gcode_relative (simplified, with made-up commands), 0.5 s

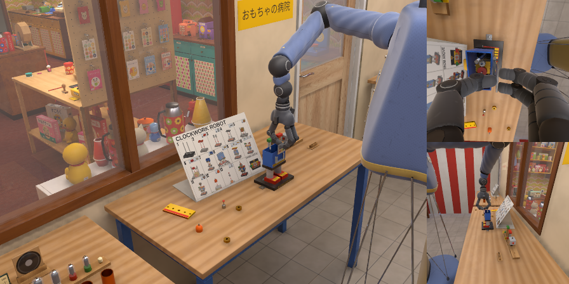R 542 -224 192, 0 0 -100, -95 31 0, 0, tips 0 -13 158, 15 10 160, -15 10 160. Base. Camera 21 1373 1000, 43 -80 -42, -89 -45 -5

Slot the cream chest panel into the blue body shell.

G91 G1 X5.6 Y-1.5 Z-2.0 A0.6 B1.8 C0.5 S0.0
